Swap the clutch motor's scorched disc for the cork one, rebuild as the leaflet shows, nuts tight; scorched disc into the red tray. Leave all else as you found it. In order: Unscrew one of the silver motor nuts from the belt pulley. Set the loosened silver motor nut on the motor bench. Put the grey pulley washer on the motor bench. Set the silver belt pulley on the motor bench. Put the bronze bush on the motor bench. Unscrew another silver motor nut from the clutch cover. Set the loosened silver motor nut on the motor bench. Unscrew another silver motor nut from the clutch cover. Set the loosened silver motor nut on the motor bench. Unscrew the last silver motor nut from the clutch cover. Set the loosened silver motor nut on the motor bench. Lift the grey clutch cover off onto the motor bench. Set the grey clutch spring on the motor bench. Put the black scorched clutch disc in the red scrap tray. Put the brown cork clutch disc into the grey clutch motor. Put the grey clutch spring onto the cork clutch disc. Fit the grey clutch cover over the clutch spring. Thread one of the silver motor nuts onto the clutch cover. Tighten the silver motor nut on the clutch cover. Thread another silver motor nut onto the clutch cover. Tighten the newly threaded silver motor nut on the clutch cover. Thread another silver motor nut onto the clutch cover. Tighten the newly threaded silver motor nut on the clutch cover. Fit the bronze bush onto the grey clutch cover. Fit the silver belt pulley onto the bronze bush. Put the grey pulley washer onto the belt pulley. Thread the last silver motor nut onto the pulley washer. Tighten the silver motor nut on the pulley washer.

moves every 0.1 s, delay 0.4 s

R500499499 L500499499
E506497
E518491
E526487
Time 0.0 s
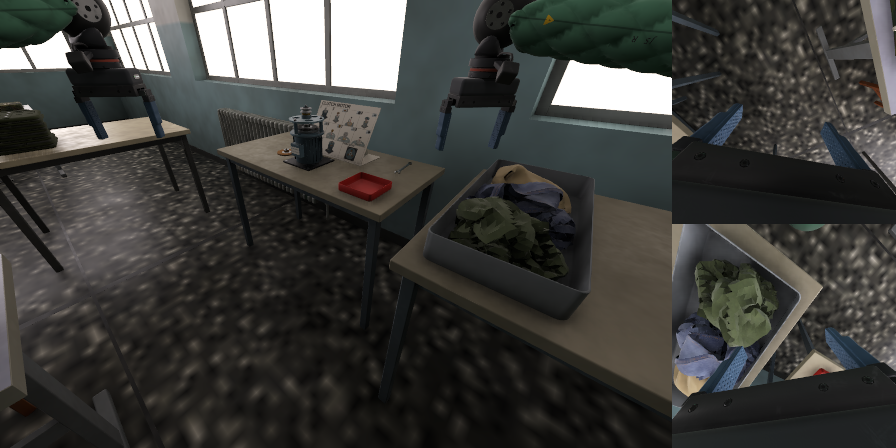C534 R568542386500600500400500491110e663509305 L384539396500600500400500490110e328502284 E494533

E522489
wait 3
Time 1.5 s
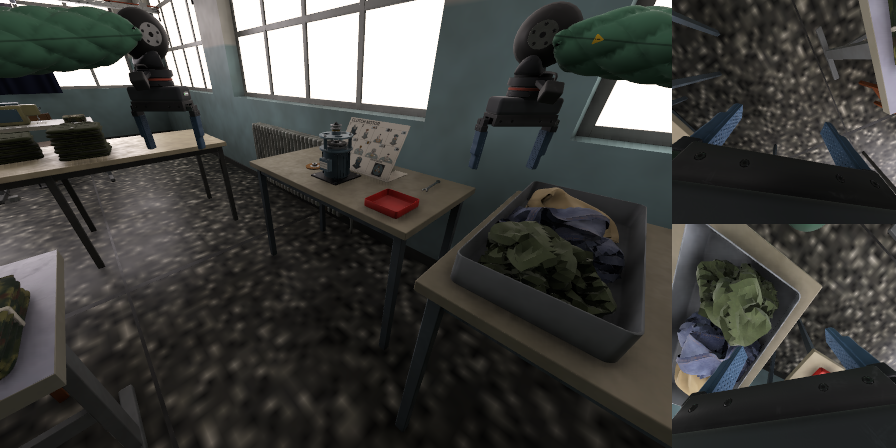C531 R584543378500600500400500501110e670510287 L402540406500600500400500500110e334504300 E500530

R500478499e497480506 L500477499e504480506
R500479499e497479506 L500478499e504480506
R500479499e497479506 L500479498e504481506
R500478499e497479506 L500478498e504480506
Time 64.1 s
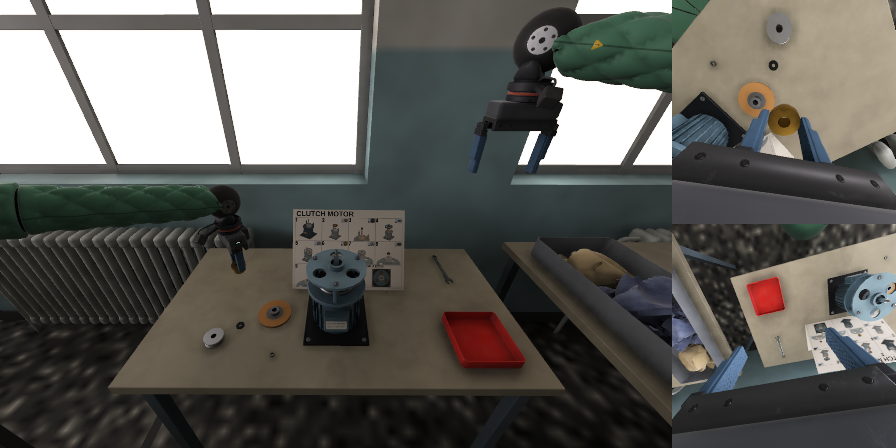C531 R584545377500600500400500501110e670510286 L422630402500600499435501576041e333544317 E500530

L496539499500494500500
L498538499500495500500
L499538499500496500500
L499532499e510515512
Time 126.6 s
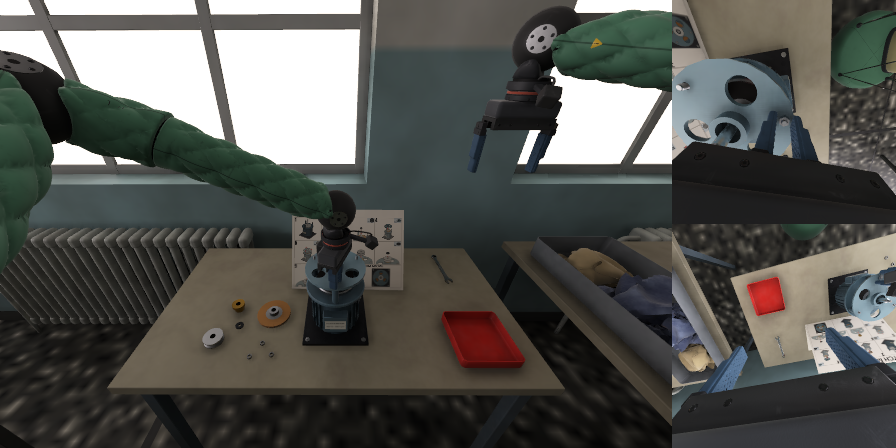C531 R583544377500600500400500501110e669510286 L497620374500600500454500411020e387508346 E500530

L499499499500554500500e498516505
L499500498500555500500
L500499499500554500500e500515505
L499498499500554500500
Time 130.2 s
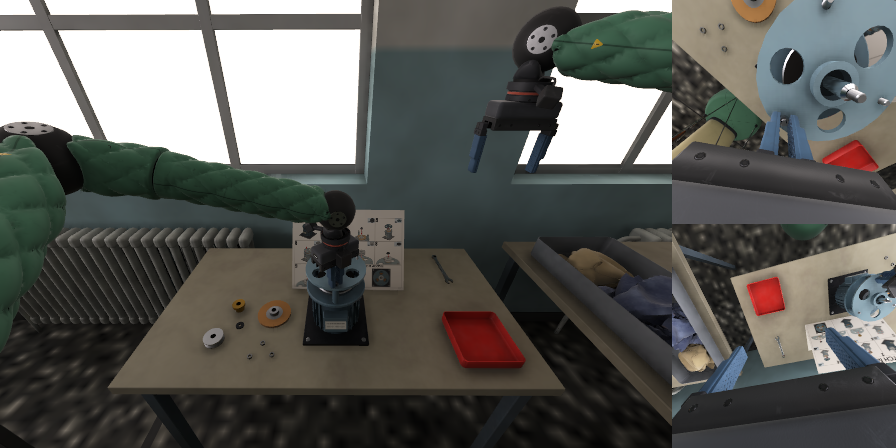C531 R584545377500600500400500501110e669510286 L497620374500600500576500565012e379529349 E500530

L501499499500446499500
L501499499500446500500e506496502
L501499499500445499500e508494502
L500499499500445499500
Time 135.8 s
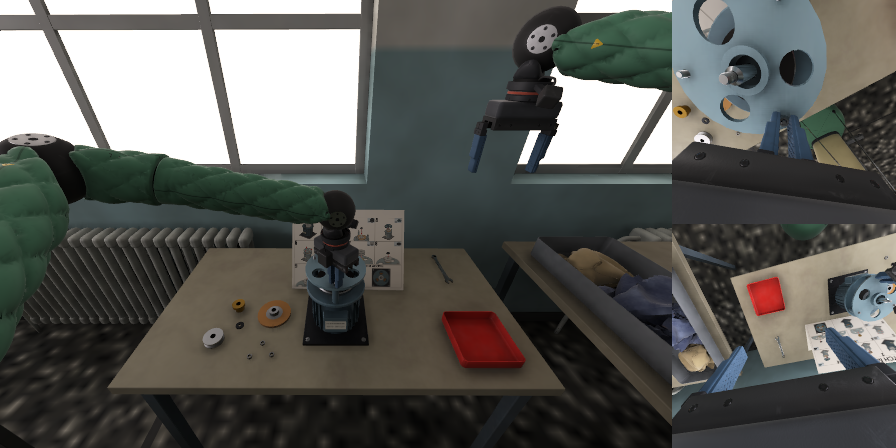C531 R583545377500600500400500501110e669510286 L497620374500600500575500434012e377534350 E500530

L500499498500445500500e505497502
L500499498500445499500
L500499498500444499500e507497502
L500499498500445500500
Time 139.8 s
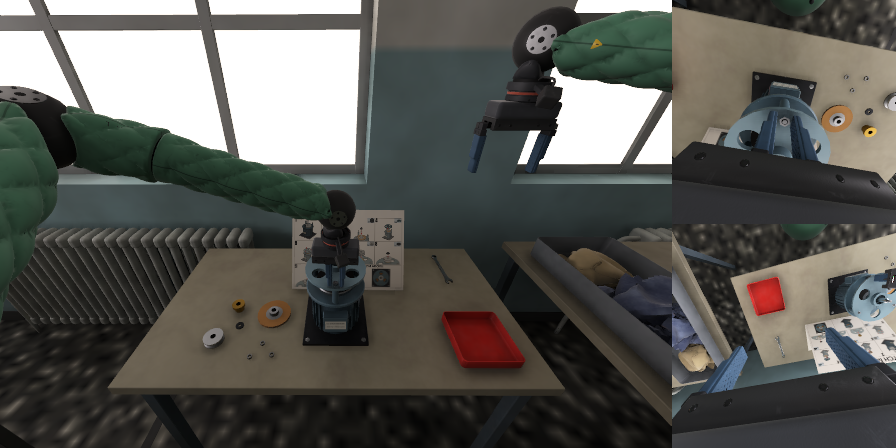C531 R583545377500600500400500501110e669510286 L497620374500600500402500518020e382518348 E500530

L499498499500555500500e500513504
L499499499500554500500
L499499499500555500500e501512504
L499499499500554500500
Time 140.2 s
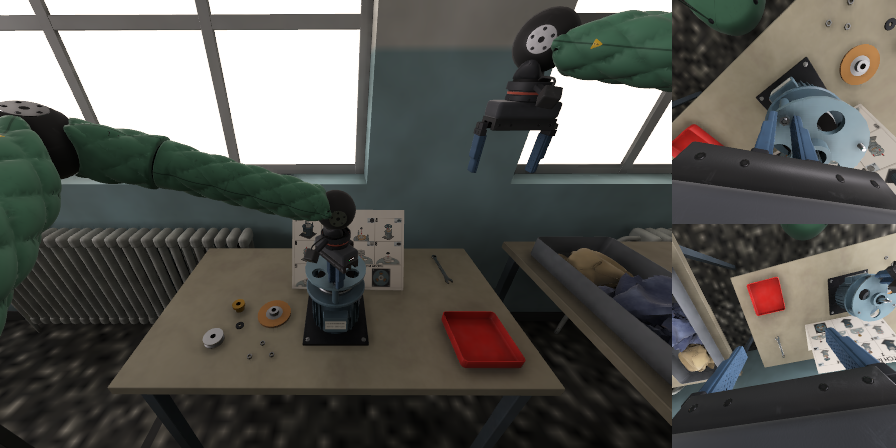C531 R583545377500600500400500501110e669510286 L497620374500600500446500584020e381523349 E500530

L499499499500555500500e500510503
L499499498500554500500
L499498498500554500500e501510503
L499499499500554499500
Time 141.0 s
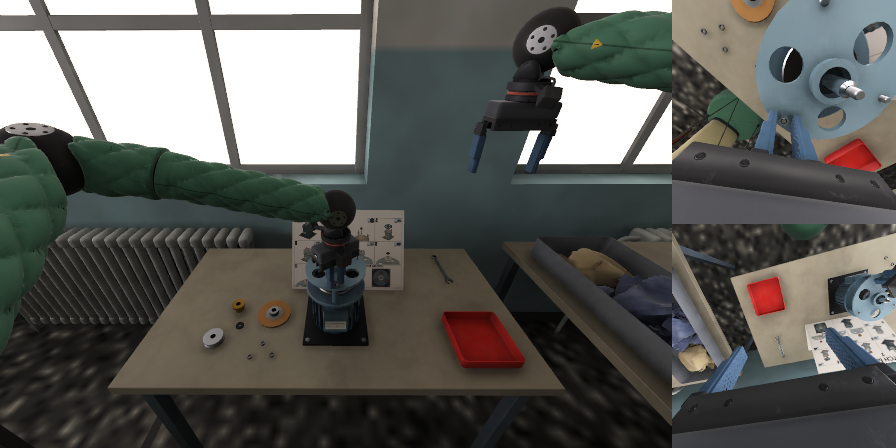C531 R583545377500600500400500501110e669510286 L497620374499600499589501546020e378530350 E500530

L499498499500551500480e503510503
L499499499500531500500
L499499499500511500500
hold
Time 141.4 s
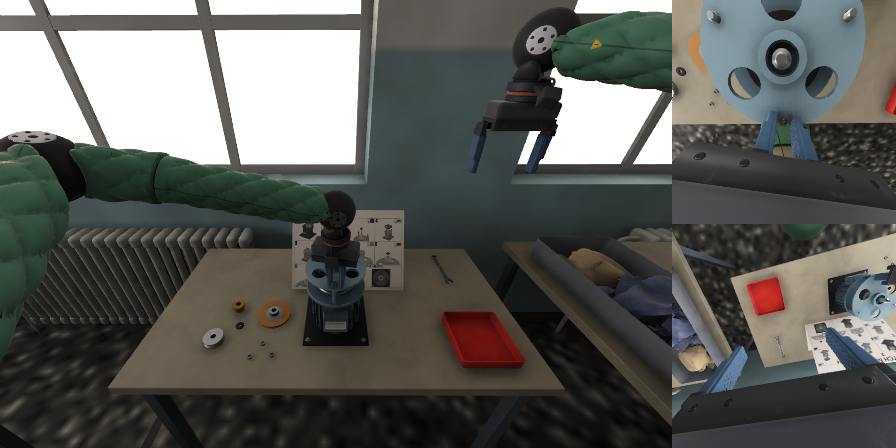C531 R583545377500600500400500501110e669510286 L497620374500600500594500466020e377533350 E500530

L499499498500496500500
L499499498500477500500e504500502
L499499498500456499500
L499499498500447499500e503498501
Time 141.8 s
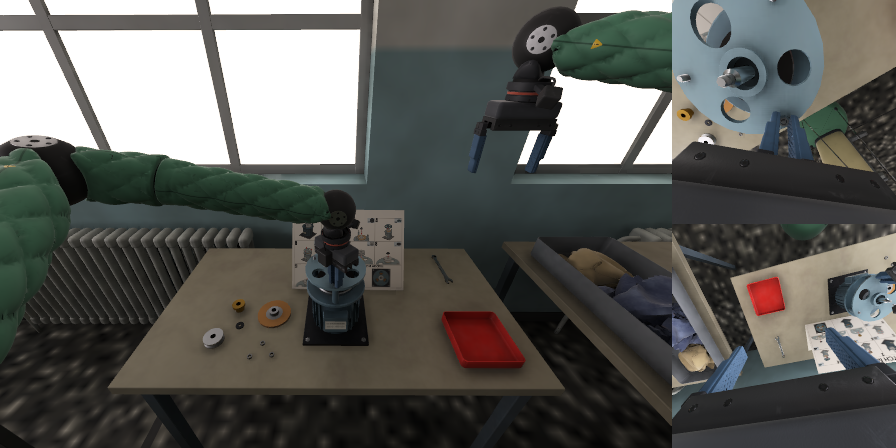C531 R583545377500600500400500501110e669510286 L497620374500600500567500425012e377535350 E500530

L499499498500444500500
L500499498500444500500e505495502
L500499498500446500500
L500499498499445500500e505496502
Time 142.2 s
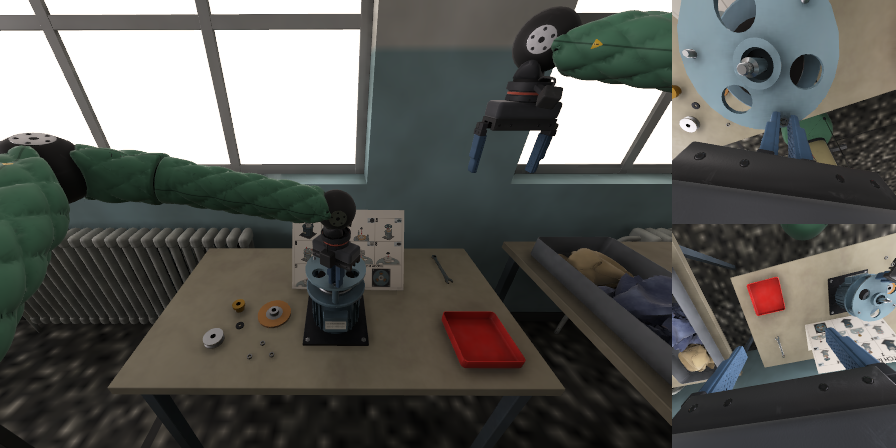C531 R583545377500600500400500501110e669510286 L497620374500600500588500452012e377534350 E500530

L500499498500444499500
L500499498500445499500e506498502
L500499498500445499500
L500499498500444500500e507495502
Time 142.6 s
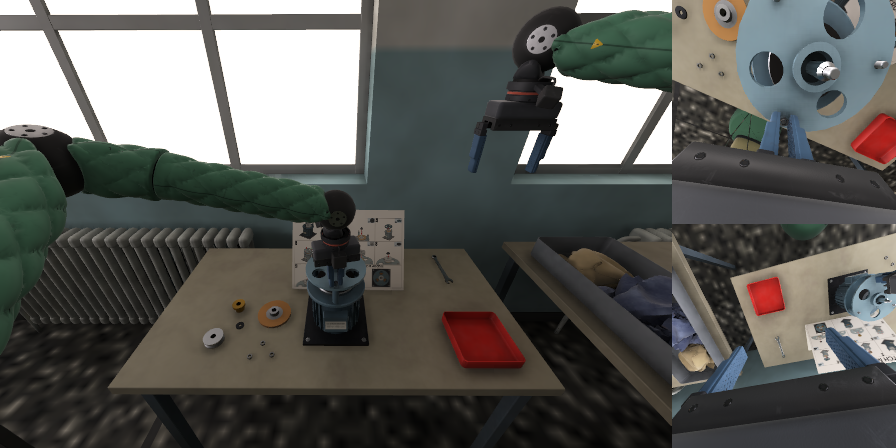C531 R583545377500600500400500501110e669510286 L497620374500600500597500524012e378531350 E500530

L501499499500445500500
L501499499500445499500e507495502
L501499499500445499500
L500499499500445499500e506495501
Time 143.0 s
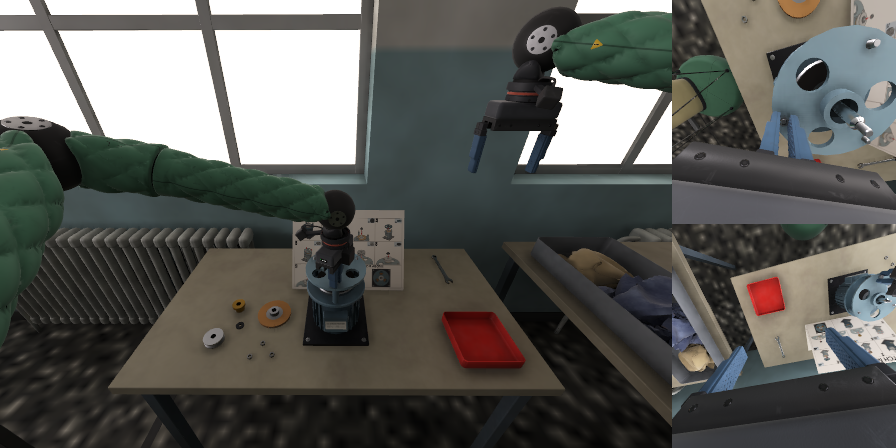C531 R583545377500600500400500501110e669510286 L497620374500600500537500593012e379528349 E500530

L500499499500446499500
L500499499500445499500e507494501
L500499499501444499500
L500499500501446500500e509494502
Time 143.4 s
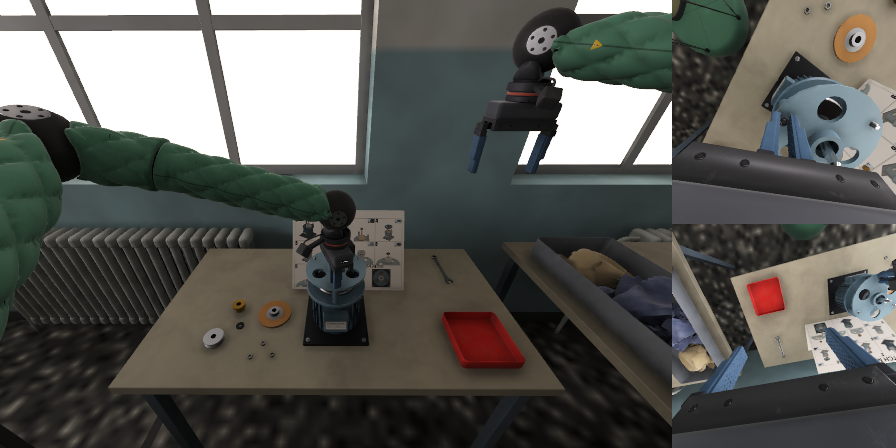C531 R584545377500600500400500501110e670510287 L497620374499600500455500589012e381523349 E500530

L500499500500445500500e508491501
L500499500500449499500
L500497499501469499500
L499496499501489500500
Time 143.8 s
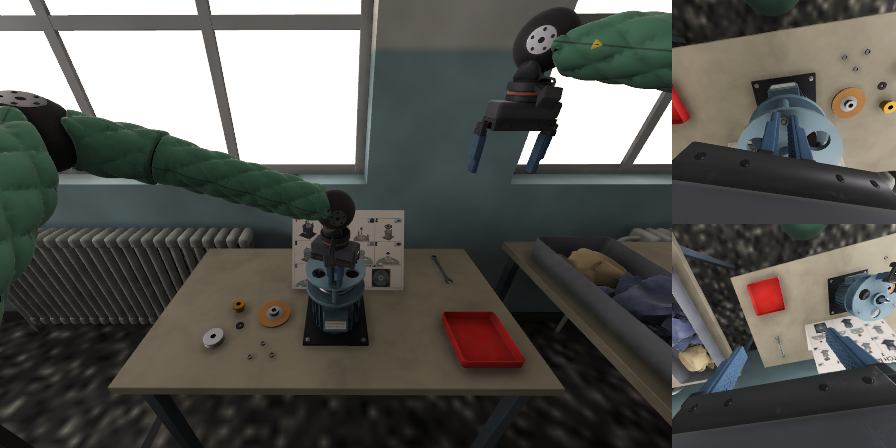C531 R583545377500600500400500501110e669510287 L497620374500600500404500526012e382519348 E500530

hold
hold
hold
hold
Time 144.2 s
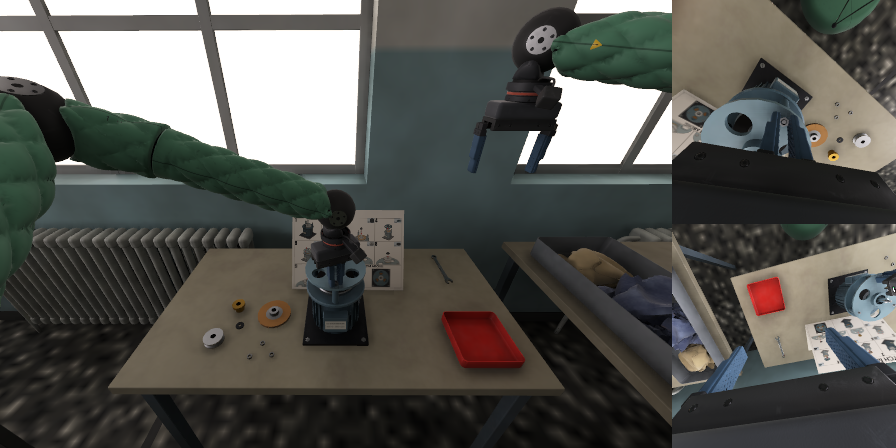C531 R583545377500600500400500501110e669510287 L497620374500600500409500459012e384515347 E500530

L498487499500502500500
L494476499500506500500e495493495
L478476499500512500500e481495489
L461483499500518500500e465504484
L447491500500521500500e455511479
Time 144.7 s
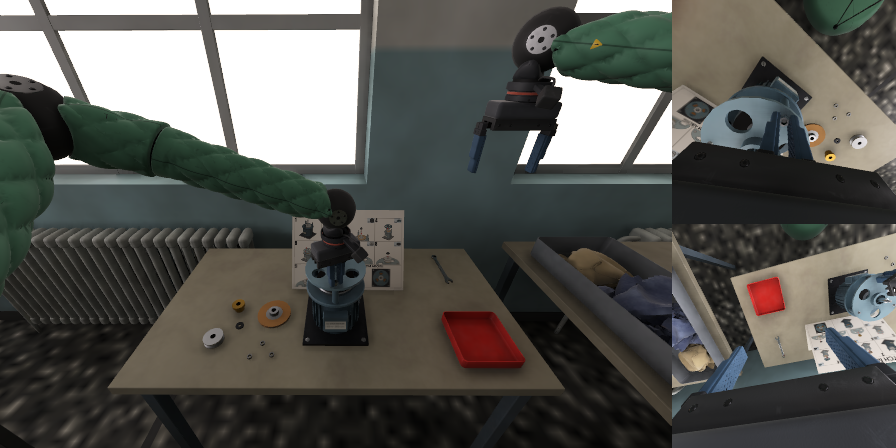C531 R583545377500600500400500501110e669510286 L497619374500600500409500458012e384514347 E500530

L441501500499521500500e453516477
L439507500499520500500e454519475
L441511500500520501500e458519475
L444517500500520501500e462522476
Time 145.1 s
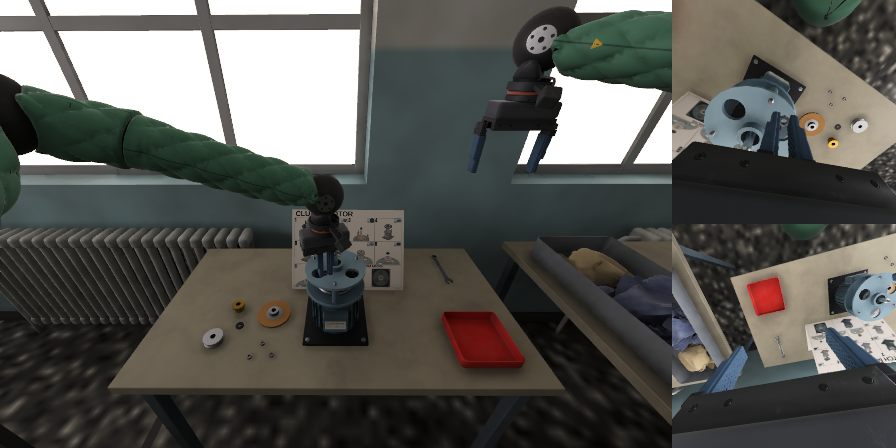C531 R583545377500600500400500501110e669510286 L488610374500600501403500475012e373511341 E500530

L447524499500521501500e465524477
L451532499500521500500e470527480
L454539500500521500500e476527484
L463546500501520500500e484528491
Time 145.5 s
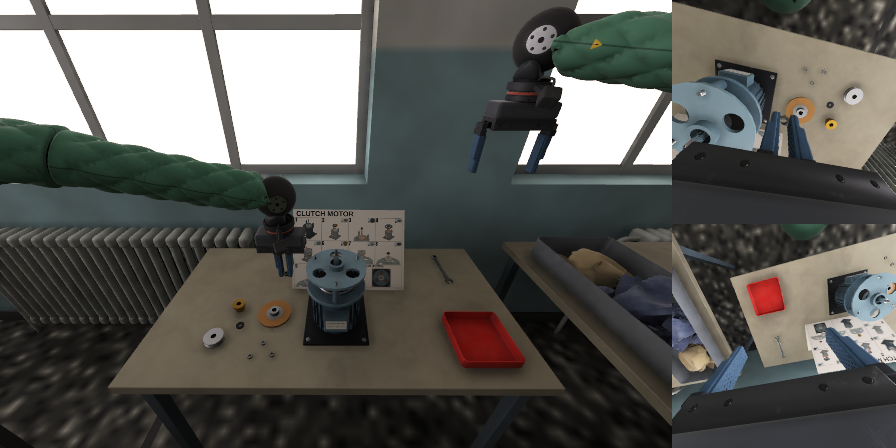C531 R584545377500600500400500501110e670510287 L463613375500600500400500507012e352518328 E500530

L470552500501521500500e491528498
L479556499500521501500e498528506
L487556499501520501500e505527512
L493559499501521500500e509528516
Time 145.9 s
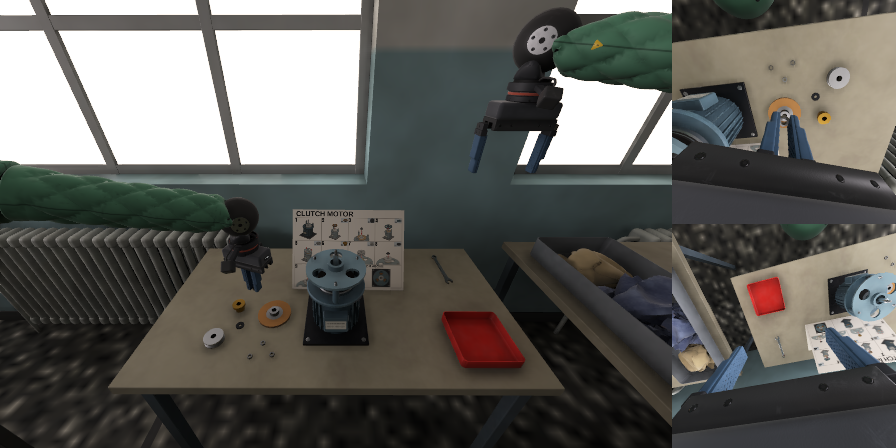C531 R584545377500600500400500501110e670510287 L441627375501600499407501538012e337529318 E500530

L498555499500519500500
L499549498500513500500e507536513
Re497500506 L500536499501505499500e500542503
L499524498e498536500
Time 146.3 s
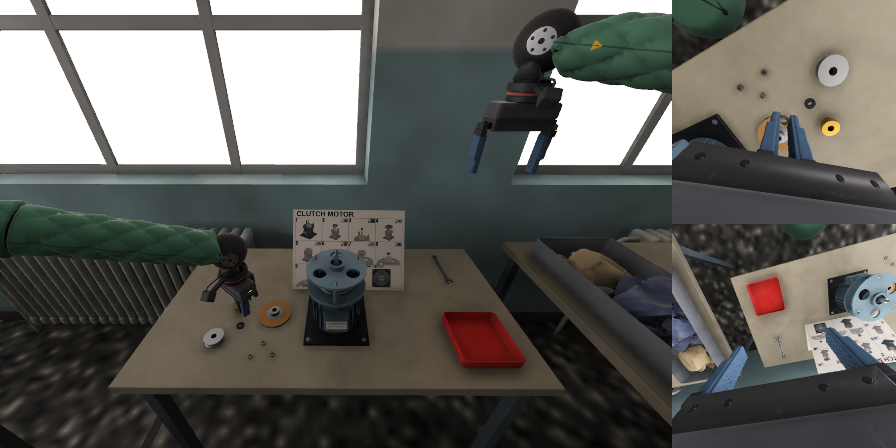C531 R584545378500600500400500501110e670510287 L431652376500600500424500565012e334540318 E500530

L499511498501500500500e500521500
L500504499e503512503
hold
hold
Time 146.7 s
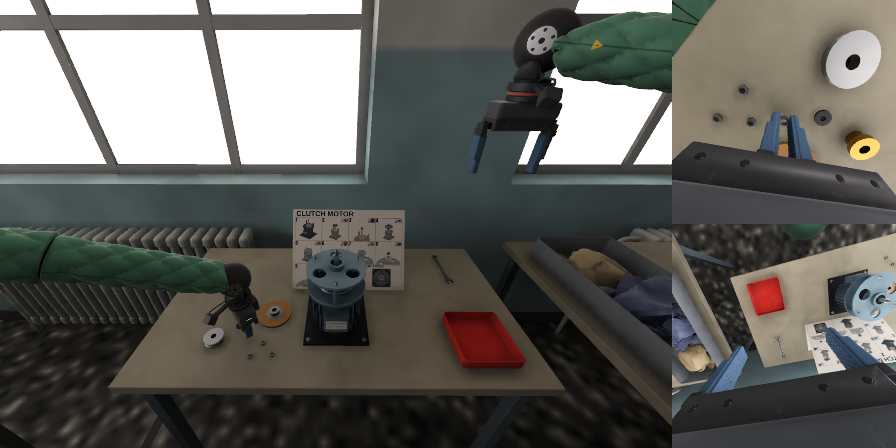C531 R584545377500600500400500501110e670510286 L430674375500600499439500579012e335555321 E500530

hold
L499500499500500500514
hold
hold
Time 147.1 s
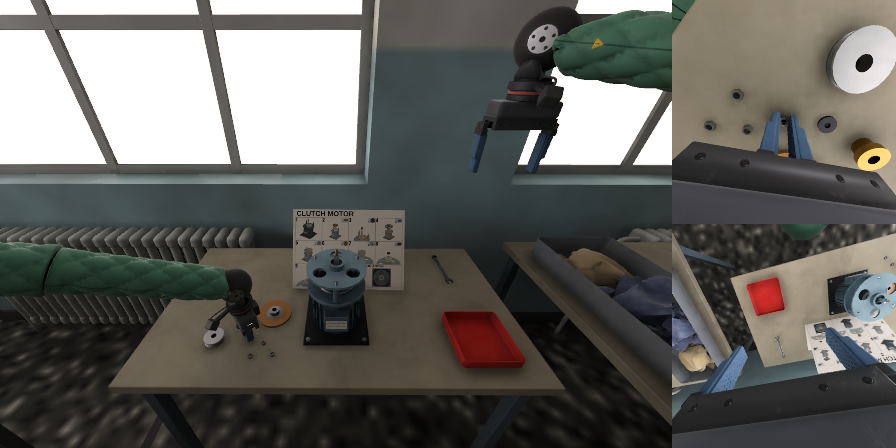C531 R584544377500600500400500501110e670510287 L430677376500600500439500579012e335560320 E500530

hold
L500497499
L500486499
L500471499
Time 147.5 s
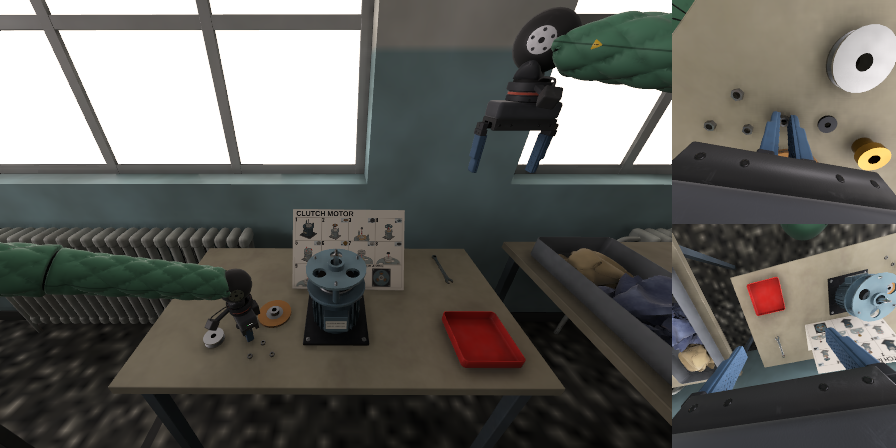C531 R584544378500600500400500501110e670510287 L430677375500600500439500579012e334560320 E500530

L500454499500501500500e495481494
L501443499500503500536e496474494
L504437500500504500500e498475495
L508437502499505500500e502476499
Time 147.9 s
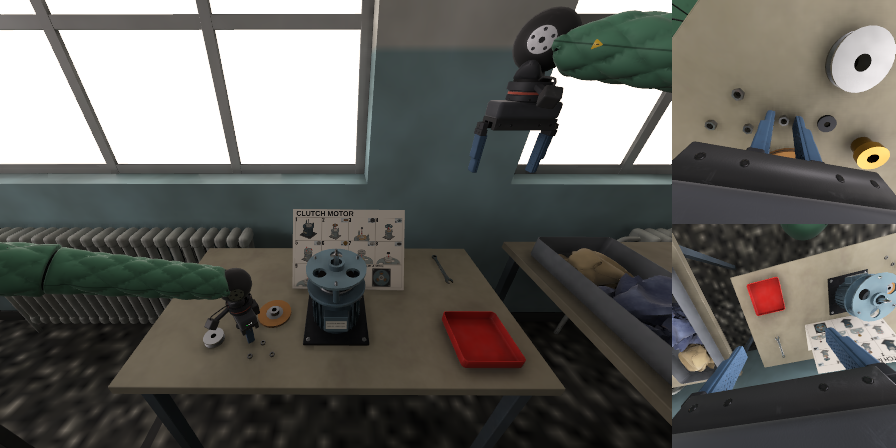C531 R584544377500600500400500501110e670510287 L430676375500600500439500579026e334559319 E500530

L514439503499505500500e506476504
L520439505500505500500e512475510
L527445506500505500500e517476516
L534450508499505500500e524478523
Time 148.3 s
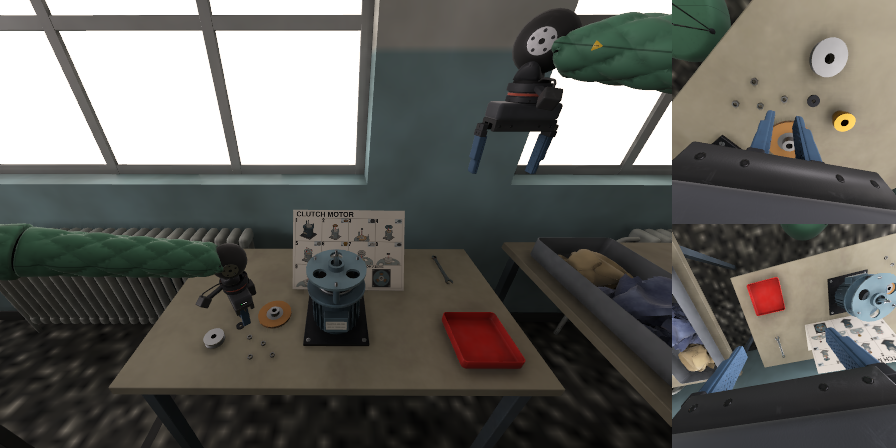C531 R584545377500600500400500501110e670510287 L431652376500600501442499581034e331549315 E500530

L541454510500505500500e532478529
L546460511500505500500e536481532
L550467512500505500500e542483535
L554472514500505500500e547485537
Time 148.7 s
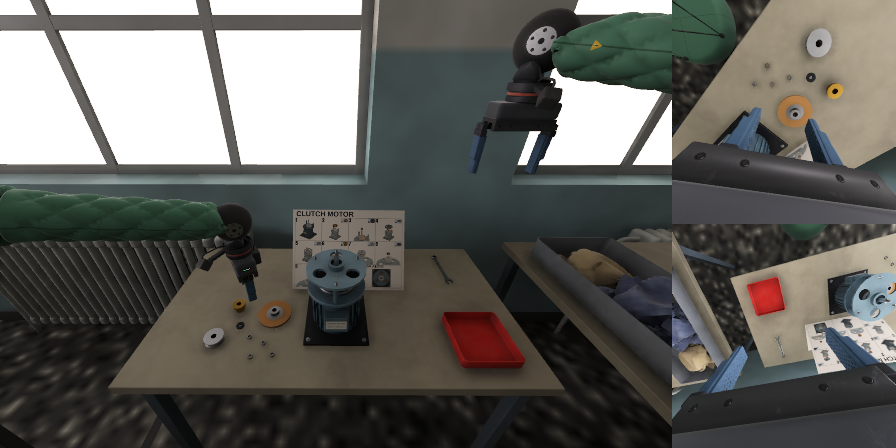C531 R584545378500600500400500501110e670510287 L438629378500600500447500585062e334538317 E500530

L556478513500505500500e551489537
L558482513500505500500e553492536
L557485514500505499500e553495533
L554491514500505499500e552499530
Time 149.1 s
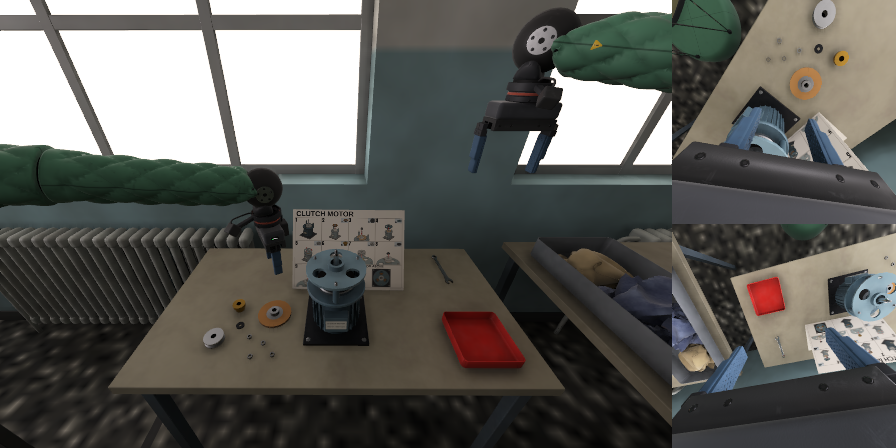C531 R584545377500600500400500501110e670510287 L460609383500600500455500589062e348528329 E500530

L540505509501504499500
L523519505501504500500
L508530502
L500534499e509522510
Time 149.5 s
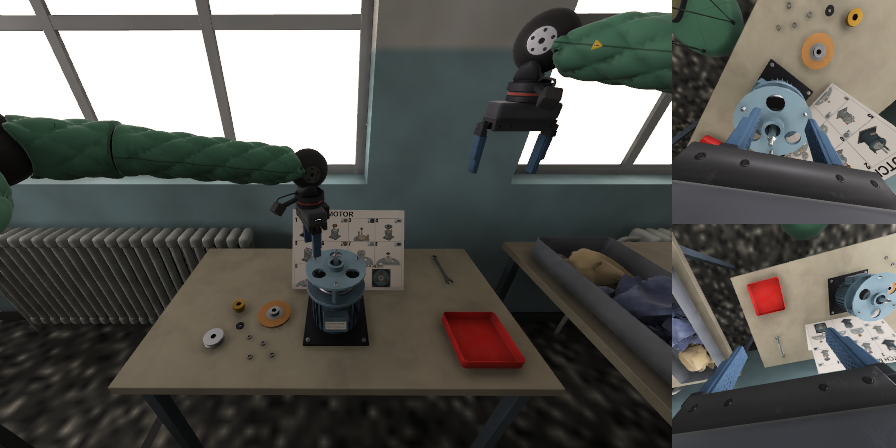C531 R584545377500600500400500501110e669510286 L485601389500600499462500593062e369522343 E500530

L498532499e506520508
L499526499e506517507
L500515499
L500506498500500500460
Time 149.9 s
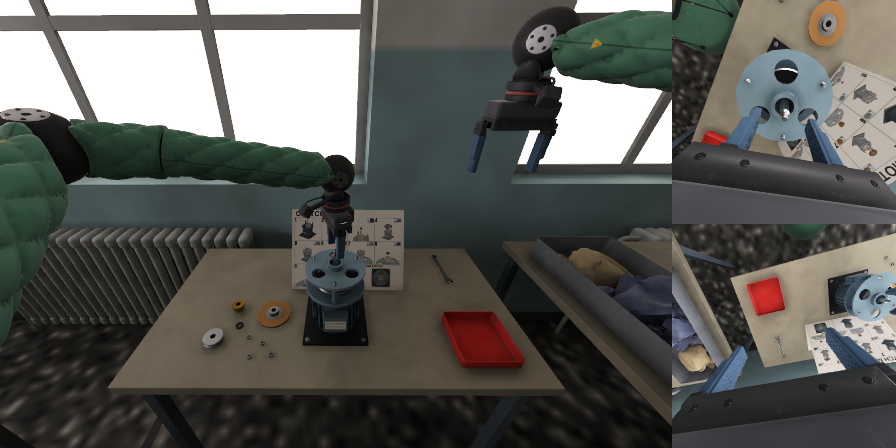C531 R583545377500600500400500501110e669510286 L497608393499600499467500595062e381526350 E500530

L499500499500500500460
L499499499500500499460
L499498499501500499460
L499498499501500500490
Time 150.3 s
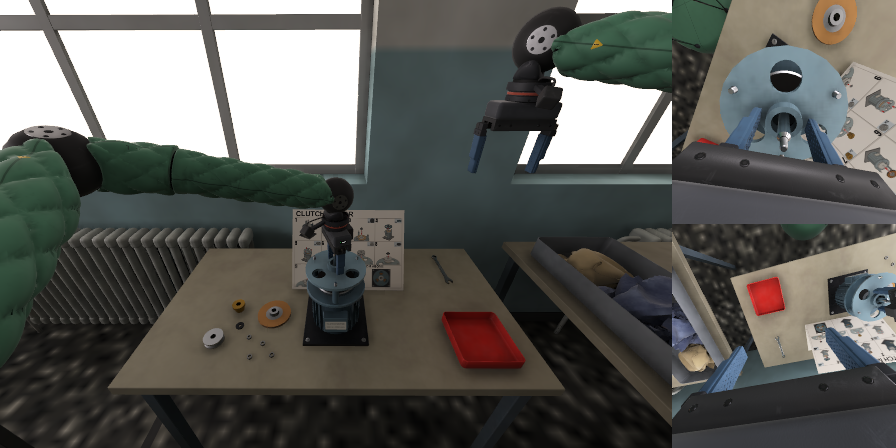C531 R583545377500600500400500501110e669510286 L498620392500600500467500594062e382531352 E500530

L499498499500500500490
L499498499500500500490
hold
hold
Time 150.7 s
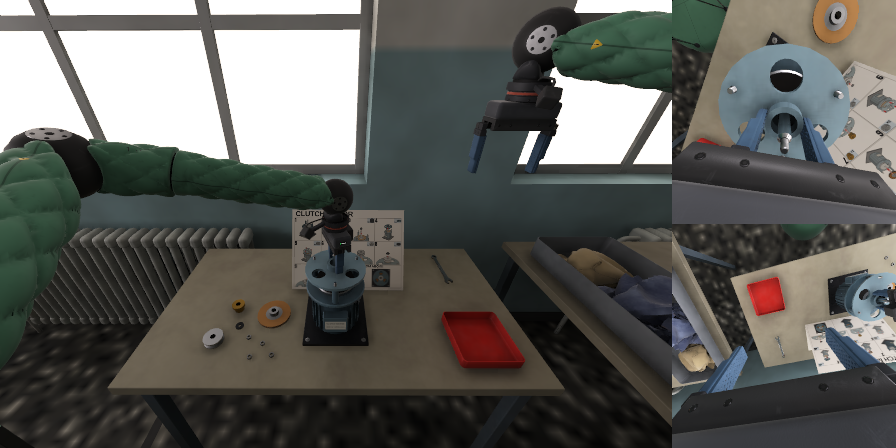C531 R583545377500600500400500501110e669510286 L497621393500600500467500595047e382532352 E500530

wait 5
L499498498
hold
hold
L499485499
L499472499
L499462498e502485497
L498459498e503484497
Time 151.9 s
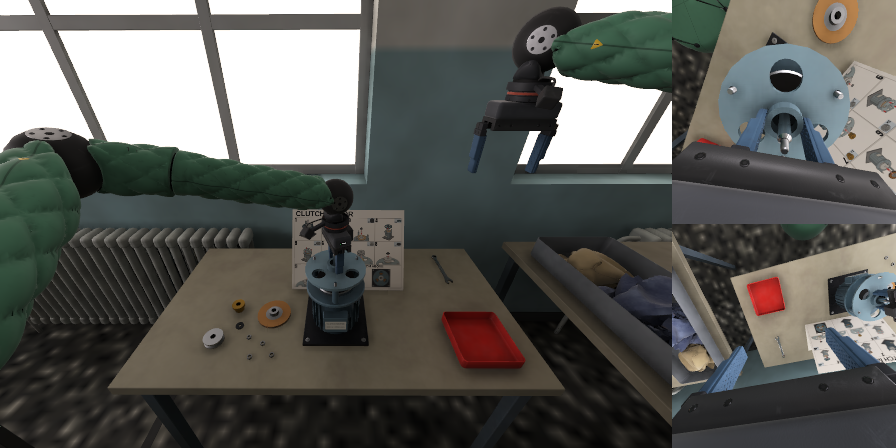C531 R583545377500600500400500501110e669510286 L498621392500600500468500595047e382532351 E500530

L497457500500499500500e502486497
L493463503500497500500e499488496
L478476512500494500500e491494494
L463487521500492500500e483502492
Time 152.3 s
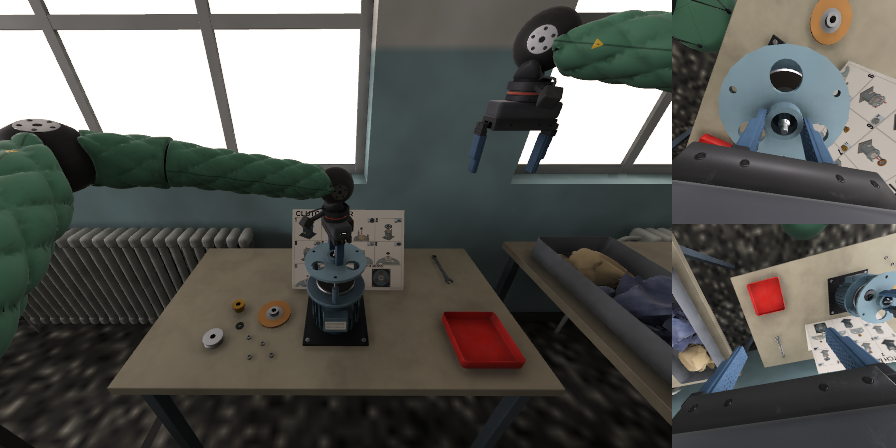C531 R583545377500600500400500501110e669510286 L498611392500600500467500595047e381527350 E500530

L452500527500491500500e478509491
L446508530500491500500e477514491
L445511531500491500500e478516492
L447511530501491500500e482514493
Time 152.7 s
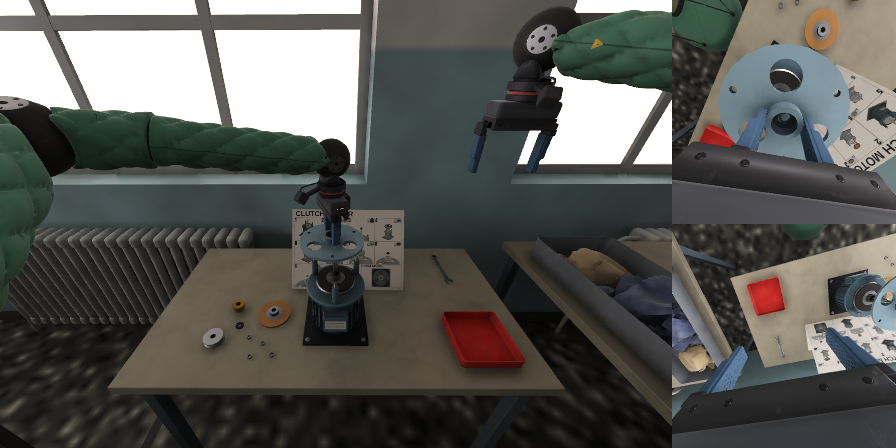C531 R583545377500600500400500501110e669510286 L493597395500600500463500593047e377521347 E500530

L446513531501491500500e484516494
L447517531500491500500e487518496
L449522529500491500500e491519499
L451527528501491501500e494520501
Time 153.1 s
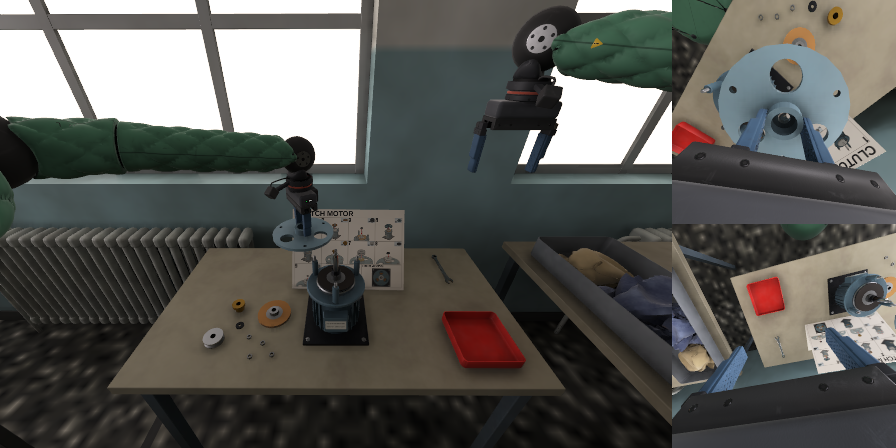C531 R583544377500600500400500501110e670510286 L472600408500600499450501587047e366524341 E500530

L454534526501491500500e496525503
L460540523500491500500e500527506
L465548519500490500500e503529508
L471553516501491500500e506531510
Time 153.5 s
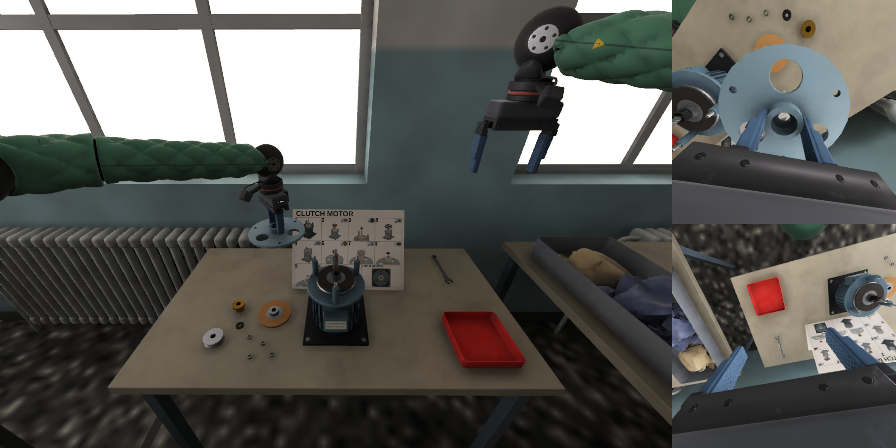C531 R584545377500600500400500501110e670510286 L449608422501600499439501579047e357530337 E500530

L479555512501491500500e509531511
L485558508500491500500e513535514
L492560504501492500500e515537515
L497560501501492500500e516536514
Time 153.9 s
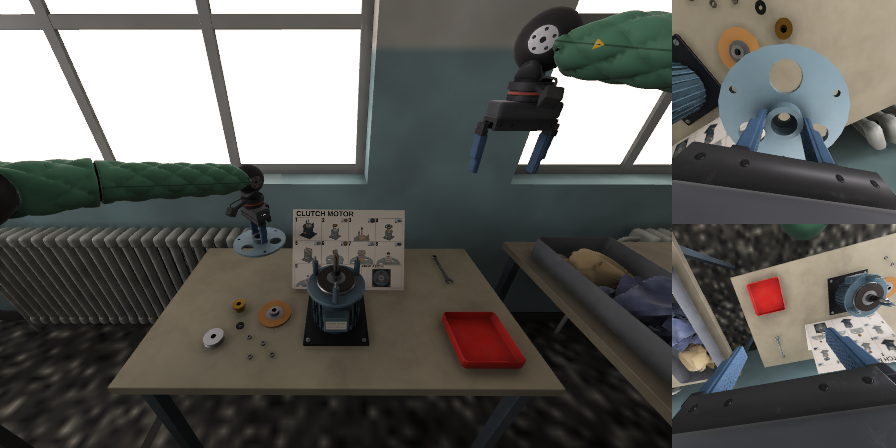C531 R584545377500600500400500501110e670510286 L431627433500600499428501569047e354541336 E500530

L500552499500494500500e517531512
Re495500508 L501540499500497500500e517527511
L501526498e513519508
L500513498
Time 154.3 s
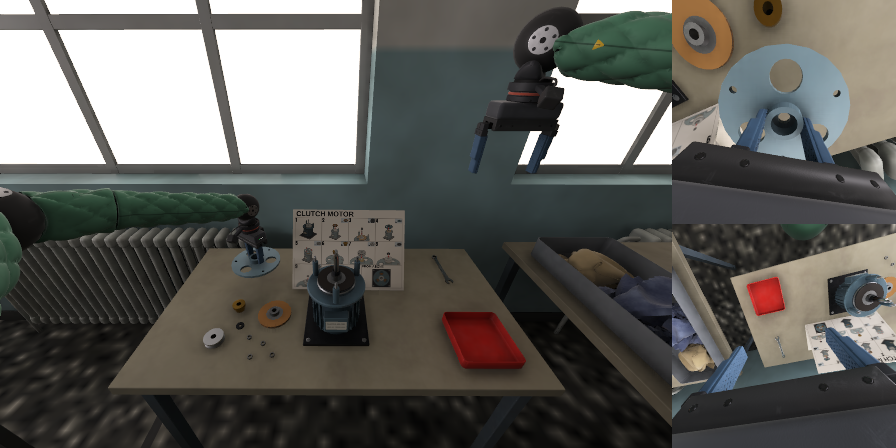C531 R584545377500600500400500501110e670510286 L423654438500600500419501559047e356554339 E500530

hold
L501498499
hold
hold
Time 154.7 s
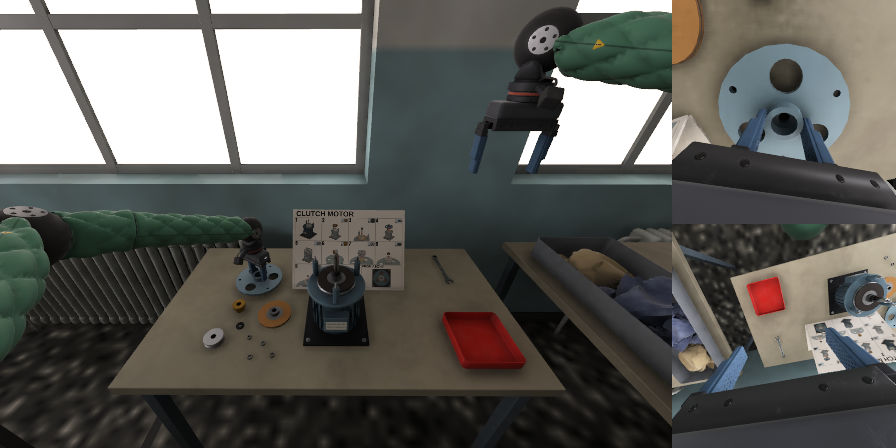C531 R584545377500600500400500501110e670510285 L423674438500600500416501554047e359563341 E500530

hold
hold
L500499499
hold
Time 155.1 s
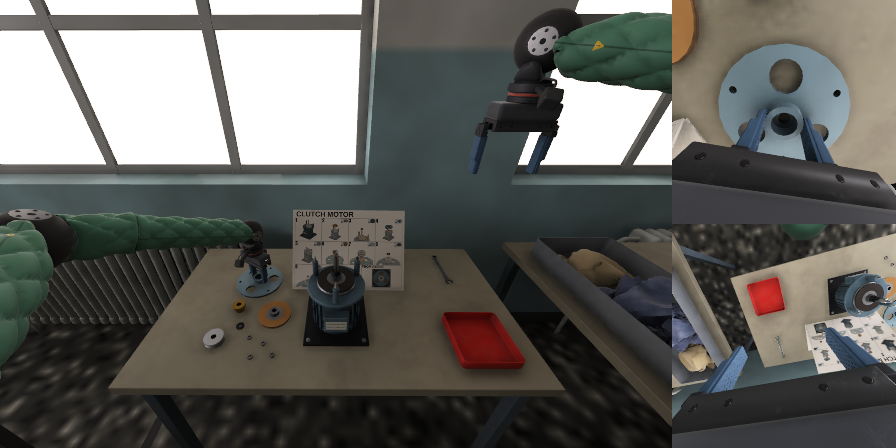C531 R584545377500600500400500501110e670510286 L423675438500600500416500554047e360564342 E500530

hold
hold
L500500499500499500515
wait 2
L499499499
L499491498
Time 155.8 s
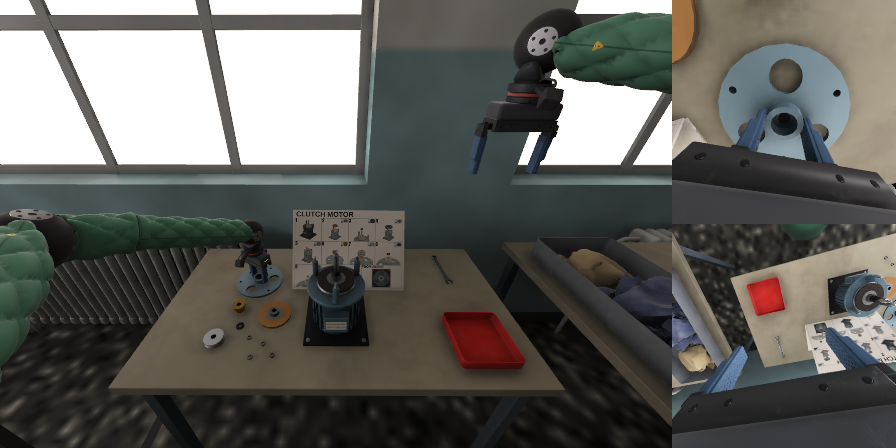C531 R584545377500600500400500501110e670510286 L423675438500600500416500554047e360564342 E500530

L499477498
L499460499501502500500e499485500
Re495500508 L500446498500505500500e498478499
L504437496500508500476e499475499
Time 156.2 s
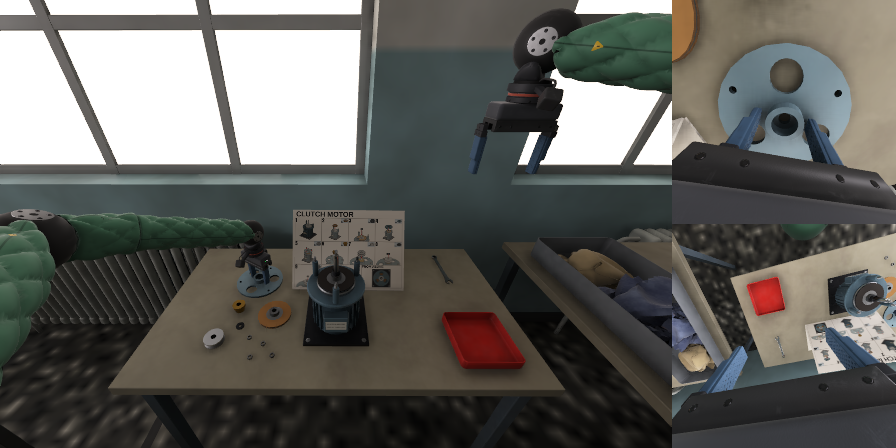C531 R584545377500600500400500501110e670510286 L424676438500600500416500554062e360564342 E500530

L510434493500509500500e500473498
L516438489500509500500e502475499
L523442485499509500500e504478500
L530447481499509500500e508479503
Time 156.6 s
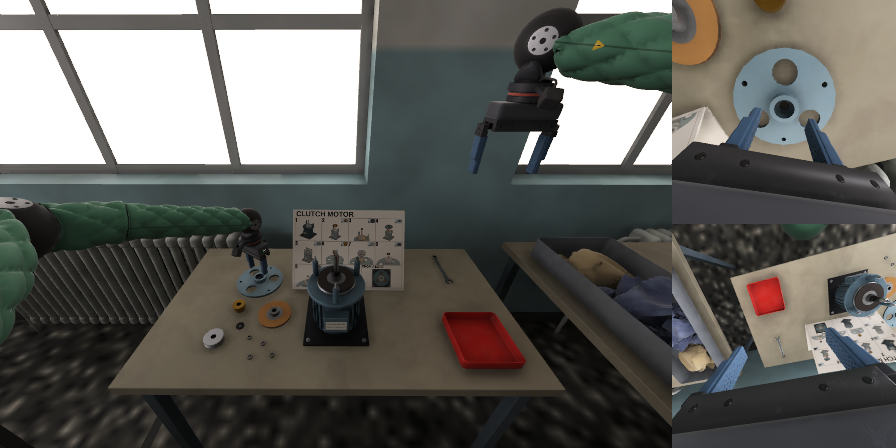C531 R584545377500600500400500501110e670510285 L424663438500600500417500555062e357556340 E500530

L536452477500510500500
L541457473500510500500
L545463471499509500500e517485509
L548469470499509500500e520485511
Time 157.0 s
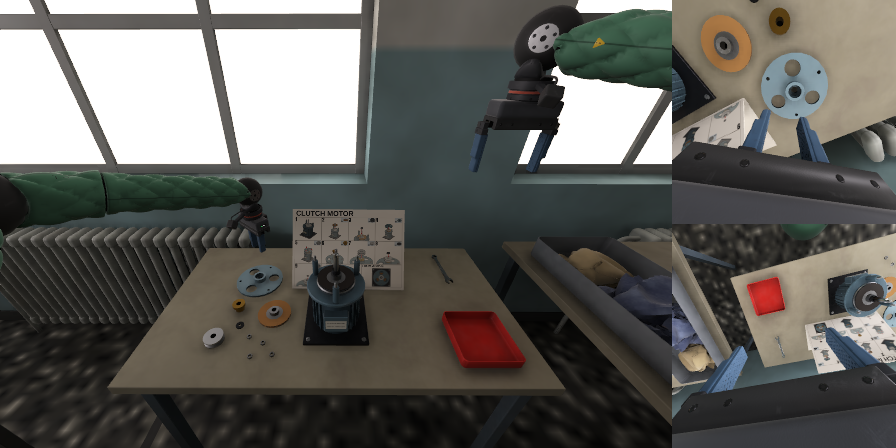C531 R584544377500600500400500501110e670510286 L429635434500600501425500566038e354542337 E500530

L551473468500510500500e523487513
L550477468500509500500e525489514
L552481466499509500500e528492516
L552484467499509499500e529493516
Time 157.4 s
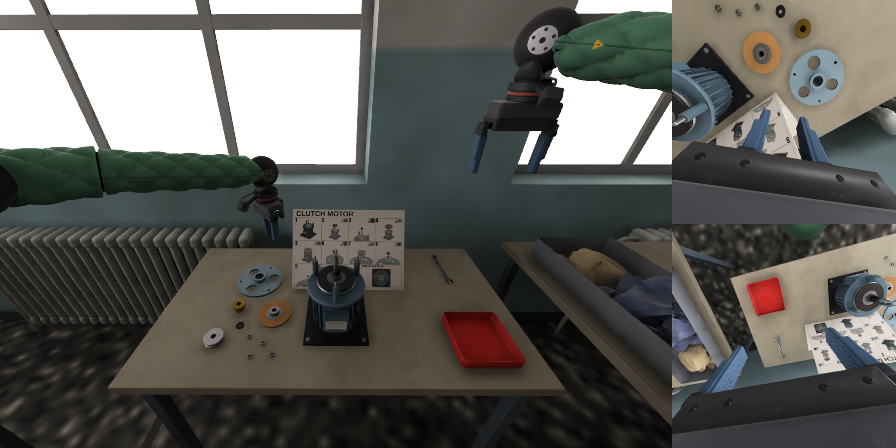C531 R584545377500600500400500501110e670510286 L449613423500600500437500578038e357533337 E500530

L554485466500510499500e533493517
L551491467500510500500e534496518
L544501471500509500500e531502517
L531514479499508499500e525509515
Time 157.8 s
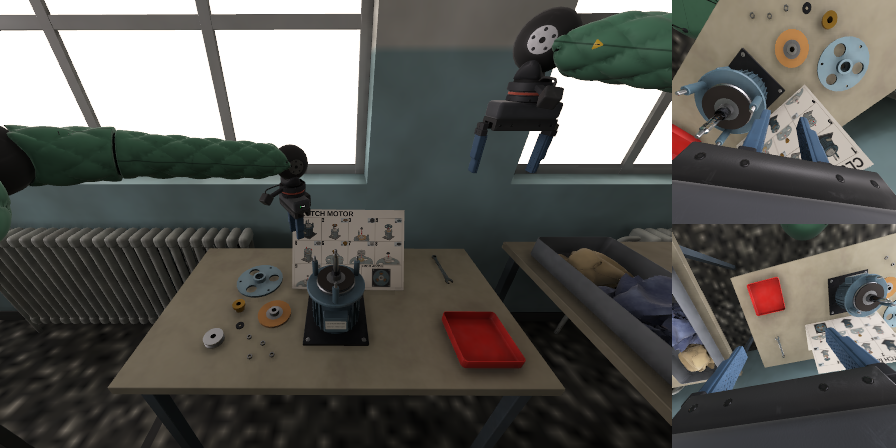C531 R584545377500600500400500501110e670510286 L469604410499600501447499585038e366526341 E500530

L514528489499506499500e517518513
L502535497500504499500e508523510
L499538499e508525510
L498536499e507524509
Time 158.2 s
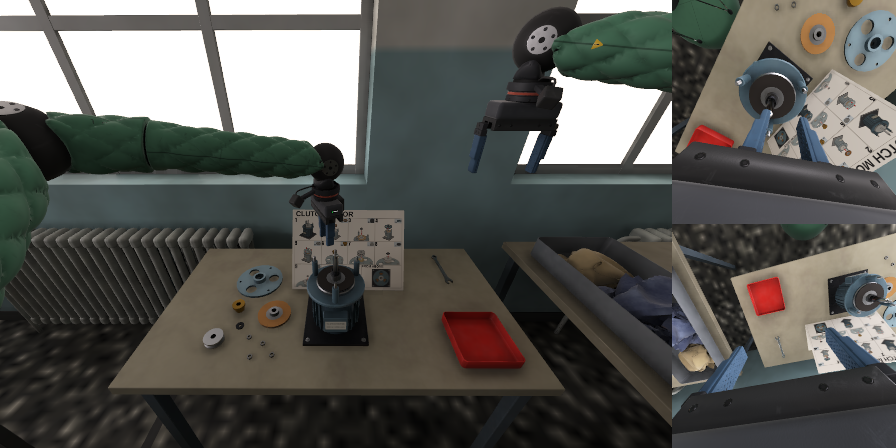C531 R583545377500600500400500501110e669510286 L493601395499600501462499592038e378522347 E500530

L499530499e508520508
L500522498
L500510499
L499502499500500500462
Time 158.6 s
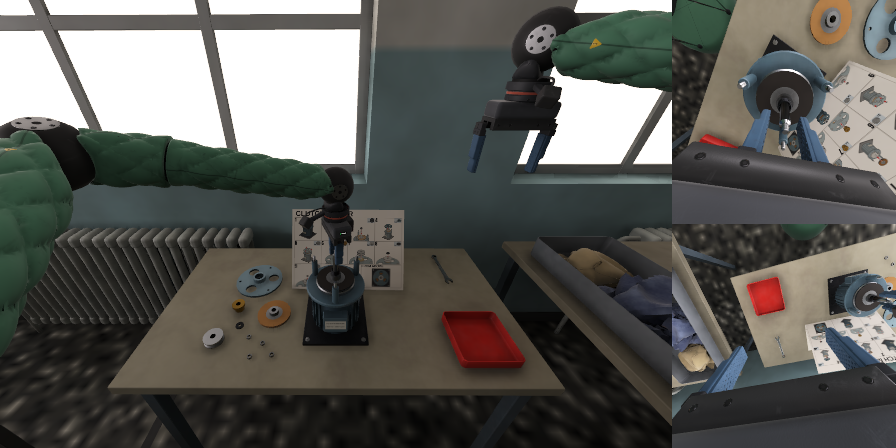C531 R583545377500600500400500501110e669510286 L498616392500600500468500595038e382529351 E500530

L498500499
hold
hold
hold
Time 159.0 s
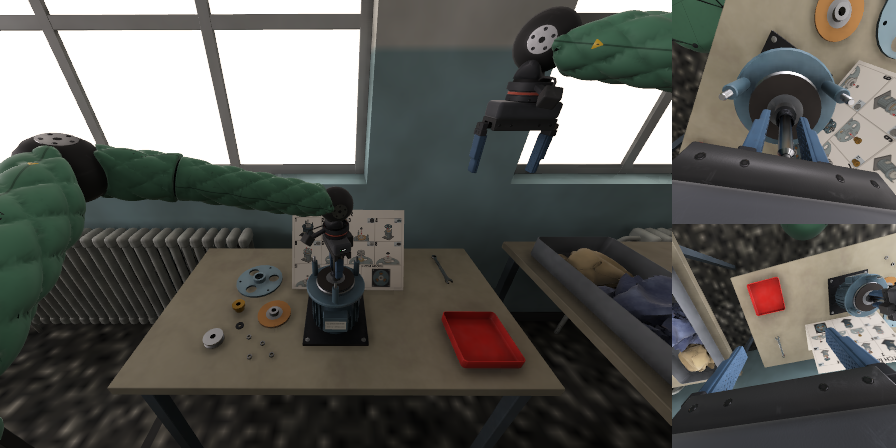C531 R583545377500600500400500501110e669510286 L498626392500600500468500595038e382534352 E500530

hold
hold
hold
hold
